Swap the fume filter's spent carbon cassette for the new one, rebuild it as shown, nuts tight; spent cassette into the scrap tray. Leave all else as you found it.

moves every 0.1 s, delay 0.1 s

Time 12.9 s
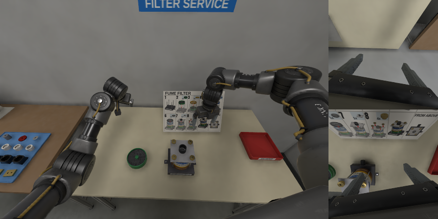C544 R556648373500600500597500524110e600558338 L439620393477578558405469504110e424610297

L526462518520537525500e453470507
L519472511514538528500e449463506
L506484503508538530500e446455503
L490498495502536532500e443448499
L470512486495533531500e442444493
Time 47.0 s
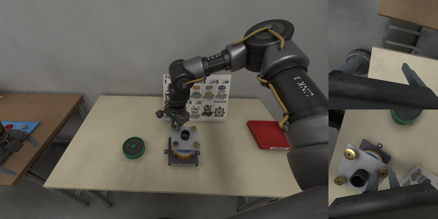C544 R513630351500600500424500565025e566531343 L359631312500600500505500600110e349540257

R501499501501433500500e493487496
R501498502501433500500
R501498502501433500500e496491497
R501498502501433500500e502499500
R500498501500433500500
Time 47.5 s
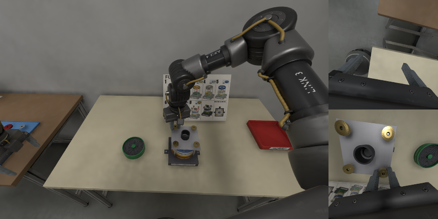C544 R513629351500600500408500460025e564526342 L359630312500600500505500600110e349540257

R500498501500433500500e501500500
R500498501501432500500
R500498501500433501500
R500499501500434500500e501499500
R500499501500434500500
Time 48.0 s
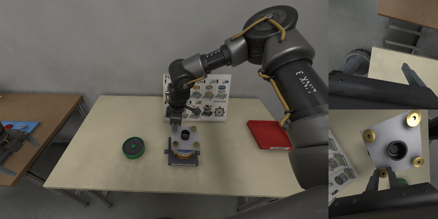C544 R513629352500600500497500400025e563525341 L359630312500600500505500600110e349540257

R500500500500434500500e500500500
R501499500500433500500e501501500
R501499500500433500500
R500500500500437500500
R500500500500458500500
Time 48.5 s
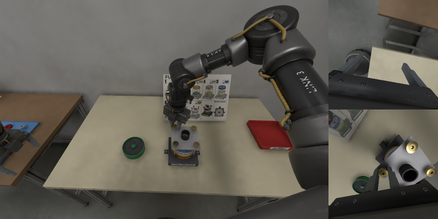C544 R513628352500600500589500454025e564525341 L359630312500600500505500600110e349540257

hold
hold
R501500500500500500500
hold
hold
R500490500
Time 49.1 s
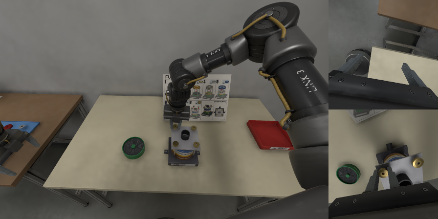C544 R513629352500600500599500489025e563524341 L359630312500600500505500600110e349540257

R503480500500503500500
R514470501500516500500
R529470502500532500500
R545478504500543500500
R556490506500547500500
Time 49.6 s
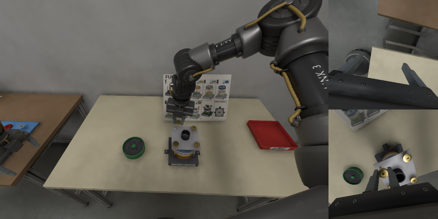C544 R518619352500600500595500469025e570518338 L359631312500600500505500600110e349540257

R561498507500548500500e559512491
R562501507500548500500
R561503506500548500500
R560507506500549500500
R553519505500548500500
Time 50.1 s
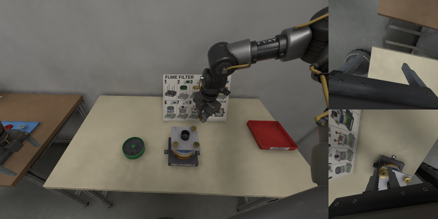C544 R546617355499600501543501410025e598522332 L358631312500600500505500600110e348540256

R545534505499548500500
R535548504499548499500
R526554504500548499500e517543500
R516558502501548499500e509544503
R511558501501547500500e503541504
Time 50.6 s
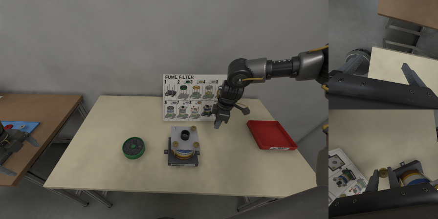C544 R567634357500600500464500407025e613537329 L358631312500600500505500600110e348540256

R506553500501543500500
R503546500501537500500
R500535500501528500500
R499524500500519501500
R499515500500511501500
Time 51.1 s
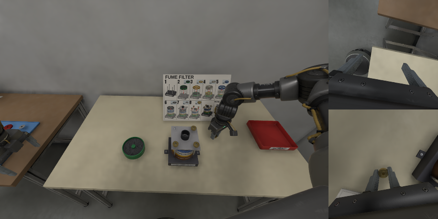C544 R570659358501600500413501450025e612554331 L358630312500600500505500600110e348540257

R500510500500506500500
R500506500
R500504500
hold
hold
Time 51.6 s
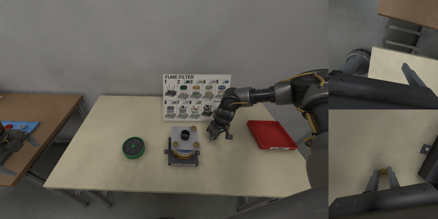C544 R570664358500600500408500460025e612558331 L358630312500600500505500600110e348540257

hold
R500503500
R499507501
R499509501
R500508501501500500513
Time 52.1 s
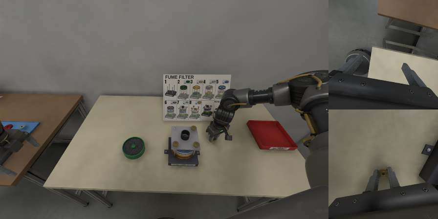C544 R570666358500600500408500460025e611559332 L359630312500600500505500600110e348540257

R500505500
hold
R500500499
hold
hold
R500489500
